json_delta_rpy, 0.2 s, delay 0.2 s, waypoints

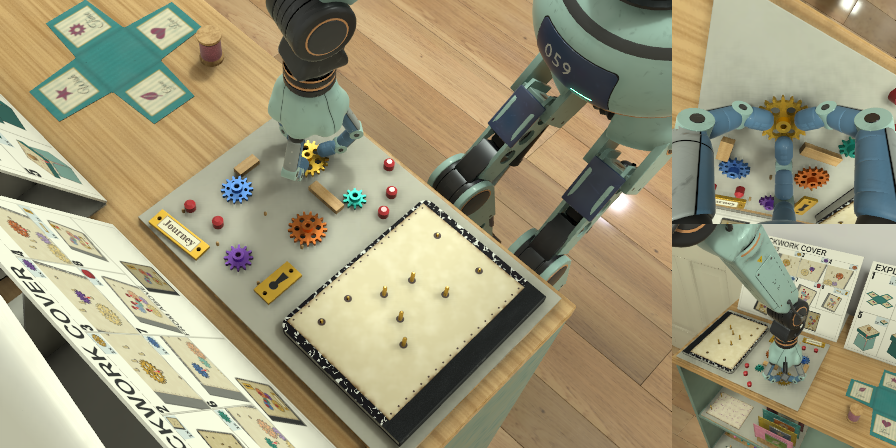R 462 -72 816, 1 -1 -100, -5 100 -1, 23, tips 0 -19 133, 17 10 132, -17 10 132. Camera 839 442 1713, -33 -39 -86, -80 60 3

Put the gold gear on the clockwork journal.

{"arm": {"position": {"x": 0.6, "y": -0.1, "z": -5.5}, "thumb": {"thumb_x": 0.0, "thumb_y": -0.2, "thumb_z": 0.1}, "index": {"index_x": 0.3, "index_y": 0.1, "index_z": 0.2}, "middle": {"middle_x": -0.2, "middle_y": 0.2, "middle_z": 0.2}}}
